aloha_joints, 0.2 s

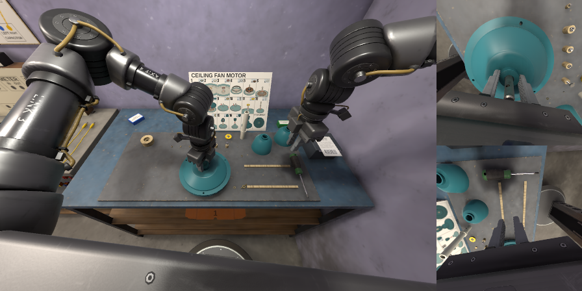R joints 123 30 -116 117 -70 21 69, 471 -213 209, 1 0 -100, -96 -27 -1, 19. L joints 108 11 -117 117 -62 6 79, 436 94 93, 1 0 -100, 91 -41 1, 39. Torso joints 695. Base. Head 6 50. Camera 127 7 587, 64 6 -77, 10 -100 0
[1.889, 0.191, -2.038, 2.040, -1.076, 0.100, 1.376, 0.36, 2.140, 0.517, -2.016, 2.047, -1.215, 0.363, 1.209, 0.17, 0.695, 0.000, 0.000, 0.000, 0.099, 0.872]

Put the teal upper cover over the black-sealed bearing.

[1.874, 0.189, -2.043, 2.032, -1.075, 0.086, 1.370, 0.00, 2.135, 0.516, -2.018, 2.045, -1.213, 0.359, 1.207, 0.17, 0.697, 0.000, 0.000, 0.000, 0.098, 0.872]
